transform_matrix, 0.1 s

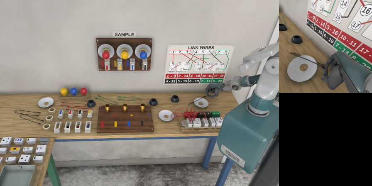R 495 -430 877, 15 26 -95, 98 -16 11, 0, tips 18 39 105, 19 53 107, 7 44 63, -10 42 56, -22 41 51. Base. Camera -174 769 1916, 59 -51 -63, -63 -77 3
matrix: 0.123 0.981 0.153 0.495 0.952 -0.160 0.262 -0.430 0.281 0.113 -0.953 0.877; gripper: 0.000; thumb: 0.018 0.039 0.105; index: 0.019 0.053 0.107; middle: 0.007 0.044 0.063; ring: -0.010 0.042 0.056; little: -0.022 0.041 0.051
base: 0.000 0.000 0.000

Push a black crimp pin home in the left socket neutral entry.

matrix: 0.121 0.981 0.151 0.495 0.952 -0.158 0.264 -0.430 0.282 0.112 -0.953 0.877; thumb: 0.022 0.062 0.088; index: 0.025 0.030 0.089; middle: 0.007 0.045 0.063; ring: -0.011 0.042 0.056; little: -0.021 0.041 0.051
